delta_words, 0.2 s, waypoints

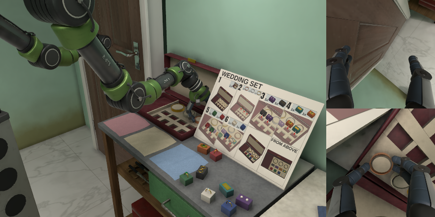R 142 678 1163, 7 100 -1, -99 7 10, 48, tips 0 -32 145, 12 33 146, -12 33 146. L -297 640 1509, 24 88 41, -44 48 -76, 126, tips 0 75 145, 12 -74 147, -12 -74 147. Camera 1514, -2 47 88, 100 4 0

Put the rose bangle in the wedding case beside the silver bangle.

R right 0 close 14t500501500i500499500m500499500 L right 0 tipaway 0
